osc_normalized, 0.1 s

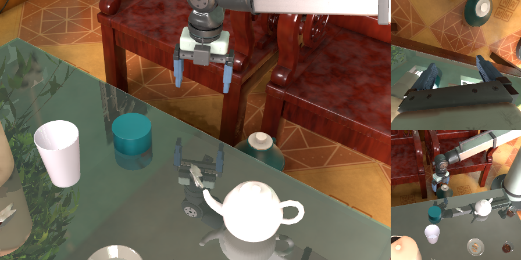R 182 -848 560, -1 0 -100, -45 89 0, 94. Camera 899 -381 1225, -60 -40 -69, -58 81 3

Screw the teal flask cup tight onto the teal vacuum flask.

[0.137, -0.062, 0.002, 0.000, -0.004, 0.008, -1.00]
